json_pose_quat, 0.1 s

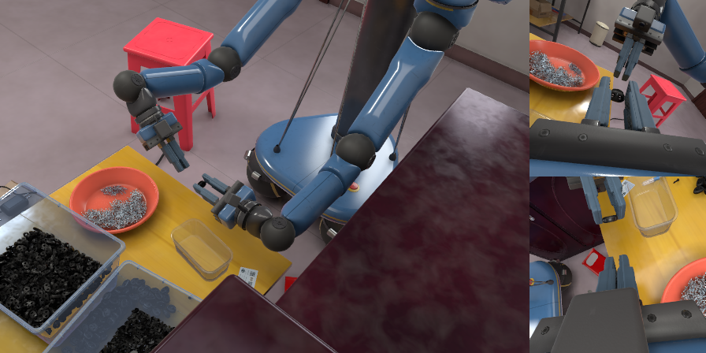R 693 -43 660, -3 77 -64, 98 -9 -15, 6. L 699 44 667, 6 -100 -7, -95 -8 31, 22. Camera 1203 610 1522, -54 -42 -73, -68 73 9
{"right": {"position": [0.693, -0.043, 0.660], "rotation": [0.335, -0.688, -0.587, -0.264], "gripper": 0.006}, "left": {"position": [0.699, 0.044, 0.667], "rotation": [0.540, 0.603, -0.412, 0.419], "gripper": 0.022}}

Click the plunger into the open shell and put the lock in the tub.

{"right": {"position": [0.693, -0.061, 0.657], "gripper": 0.046}, "left": {"position": [0.708, 0.050, 0.660], "rotation": [0.498, 0.661, -0.396, 0.398], "gripper": 0.016}}
